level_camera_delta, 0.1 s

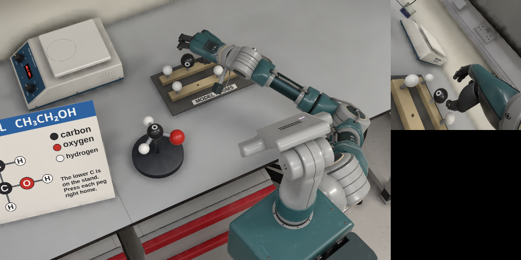R -29 1402 1225, -32 79 53, -77 -54 34, 58, tips 15 10 124, 24 83 125, 6 84 125, -10 40 66, -21 39 60. Camera 1528, -1 83 56, 100 1 0

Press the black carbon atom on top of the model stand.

R500501500500500500501t500500500i500499500m500500500l500500500
